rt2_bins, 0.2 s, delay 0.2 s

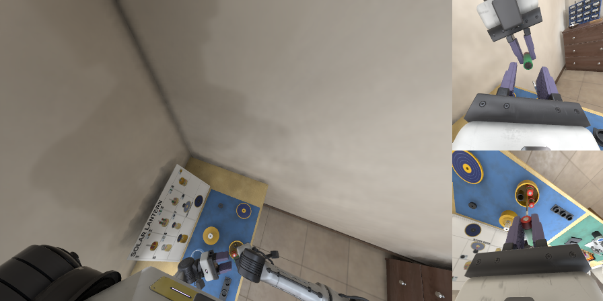R 138 -93 217, -1 1 -100, -76 -65 0, 17. L 91 -31 203, 55 -82 18, -67 -56 -50, 38. Base. Camera 216 21 1013, 39 15 -91, 35 -94 0

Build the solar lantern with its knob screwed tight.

0 128 128 128 128 128 128 255 132 123 128 127 128 128 255 128 128 128
